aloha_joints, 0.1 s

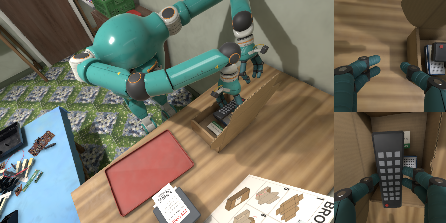R joints 121 13 -68 56 80 -94 -112, 565 131 949, 20 -1 -98, -98 0 -20, 38, tips 0 -27 145, 12 28 146, -12 28 146. L joints 102 100 -72 122 -98 62 -39, 532 318 959, 50 -7 -86, -4 -100 6, 35, tips 0 27 146, 12 -25 146, -12 -25 147. Torso joints 403. Base. Camera 778 -246 1523, -53 25 -81, 61 78 -16
[1.774, 1.737, -1.263, 2.127, -1.707, 1.077, -0.676, 0.28, 0.000, 0.027, 0.146, 0.012, -0.025, 0.146, -0.012, -0.025, 0.147, 2.116, 0.220, -1.189, 0.969, 1.394, -1.637, -1.956, 0.30, 0.000, -0.027, 0.145, 0.012, 0.028, 0.146, -0.012, 0.028, 0.146, 0.403, 0.000, 0.000, 0.000]

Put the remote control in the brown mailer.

[1.774, 1.736, -1.263, 2.127, -1.708, 1.078, -0.675, 0.28, 0.000, 0.027, 0.145, 0.012, -0.025, 0.146, -0.012, -0.026, 0.147, 2.102, 0.219, -1.180, 0.958, 1.403, -1.629, -1.967, 0.18, 0.000, -0.002, 0.135, 0.012, 0.007, 0.139, -0.012, 0.007, 0.139, 0.403, 0.000, 0.000, 0.000]
